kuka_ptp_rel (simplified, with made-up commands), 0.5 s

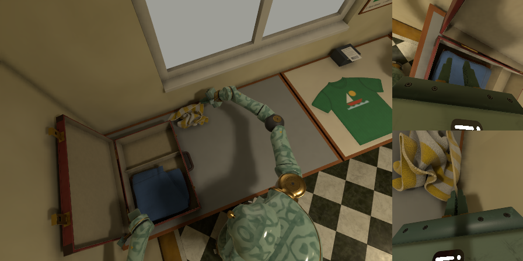R joints 100 54 -81 56 -80 51 -120, 777 -424 89, 70 35 -62, 68 -5 73, 3. L joints 110 56 -75 116 117 -129 -7, 575 300 153, 39 22 -90, 89 -35 30, 26. Torso joints 141. Base. Camera 324 57 1110, 31 -27 -91, -76 -64 -7

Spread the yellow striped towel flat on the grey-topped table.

R: PTP_REL {A1 3.81, A2 13.73, A3 -1.70, A4 19.36, A5 -8.49, A6 -1.55, A7 19.83}
R: GRIP(0.0)
L: PTP_REL {A1 0.07, A2 -0.01, A3 -0.01, A4 0.01, A5 0.06, A6 -0.04, A7 0.04}
